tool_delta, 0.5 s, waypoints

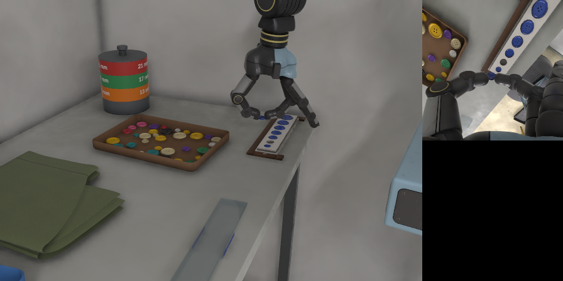R 122 396 997, -7 99 7, 99 7 10, 9, tips 0 -19 158, 30 117 164, 0 14 160, -30 116 164. Base. Camera 479, 0 42 91, 100 0 0

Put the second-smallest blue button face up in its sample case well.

R504527543490493512497t500500500i500503497m500498499r500500500 B500500500
